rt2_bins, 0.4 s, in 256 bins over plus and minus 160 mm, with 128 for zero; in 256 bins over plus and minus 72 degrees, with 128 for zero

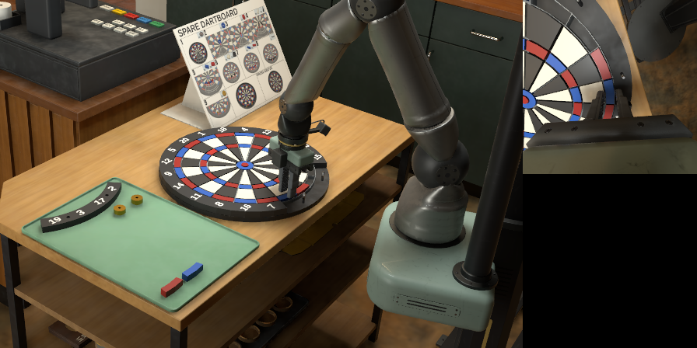R 372 -86 48, 0 0 -100, -79 61 0, 21. Base. Camera 75 1518 1029, 19 -84 -50, -96 -26 7

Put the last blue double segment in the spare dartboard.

0 142 166 147 128 129 132 196 128 128 128
